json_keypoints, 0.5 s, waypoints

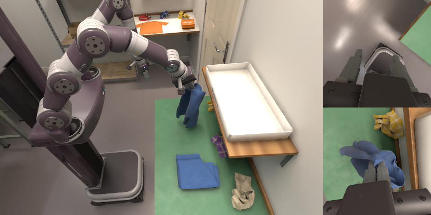R 596 -4 1093, 43 27 -86, 90 -4 43, 7. L 353 349 915, 10 5 -99, 40 -92 0, 59. Base. Camera 458 -641 1653, -1 68 -73, 100 -6 -7
{"right": {"points": [544.9, -36.7, 1197.0, 584.0, -3.3, 1087.8, 607.9, -4.4, 1099.2]}, "left": {"points": [340.3, 343.8, 1034.1, 368.5, 313.1, 914.8, 337.2, 385.7, 915.0]}, "base": [0.0, 0.0, 0.000]}

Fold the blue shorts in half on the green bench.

{"right": {"points": [582.3, -38.7, 1197.0, 622.8, -5.3, 1088.4, 644.6, -6.3, 1099.0]}, "left": {"points": [340.3, 343.5, 1034.1, 368.5, 312.8, 914.8, 337.1, 385.5, 914.9]}, "base": [-35.3, 2.2, 0.000]}
